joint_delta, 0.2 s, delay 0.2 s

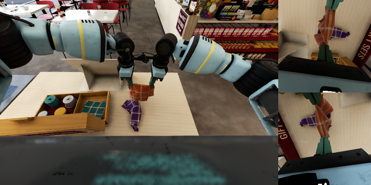R joints 92 26 -80 92 87 -87 -24, 481 -68 229, -1 18 -98, 100 -1 -1, 2. L joints 116 16 -113 87 -72 69 149, 485 45 229, 0 -7 -100, -99 11 -1, 2. Torso joints 504. Base. Head 0 52. Camera 107 -1 623, 62 0 -78, 0 -100 0

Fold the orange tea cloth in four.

R501498500500499499502499 L501503500503499499500498 B499453501 E499500
